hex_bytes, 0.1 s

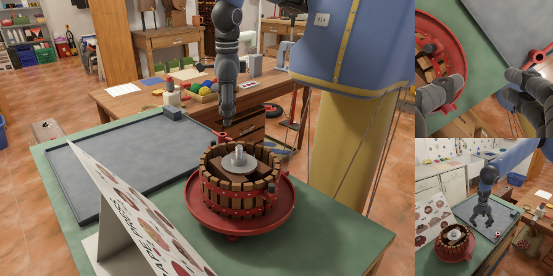R 45 334 731, 0 100 -2, 6 2 100, 54, tips 0 -39 177, 15 37 178, -15 37 178. Base. Camera 520, -2 49 87, 100 4 0

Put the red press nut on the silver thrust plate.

86492F85B8027FF981A4D800800800800800800800800800800800800
